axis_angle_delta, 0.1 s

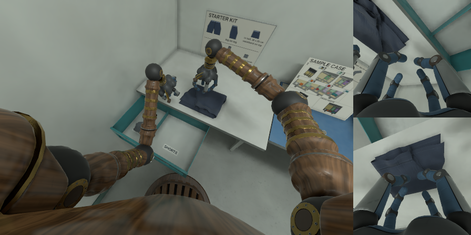R 755 -59 938, -2 0 -100, 99 13 -2, 58, tips 0 -20 179, 33 0 179, 0 57 179, -33 0 179. L 698 159 928, 42 -16 -89, -84 30 -45, 57, tips 0 20 179, 32 0 179, 0 -56 179, -33 0 179. Base. Head 10 58. Camera 105 12 1585, 52 9 -85, 18 -98 0

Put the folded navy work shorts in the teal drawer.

right position: 0.8 -0.6 -0.5; rotation: -0.06 0.06 1.00 0.4; gripper: 5.7; thumb: 0.0 0.0 0.0; index: 0.0 0.0 0.0; middle: 0.0 0.0 0.0; ring: 0.0 0.0 0.0
left position: 2.6 -1.0 -0.2; rotation: 0.32 0.93 0.19 5.3; gripper: 5.7; thumb: 0.0 0.0 0.0; index: 0.0 0.0 0.0; middle: 0.0 0.0 0.0; ring: 0.0 0.0 0.0
base: 0.0 0.0 0.0
head: -0.2 0.0
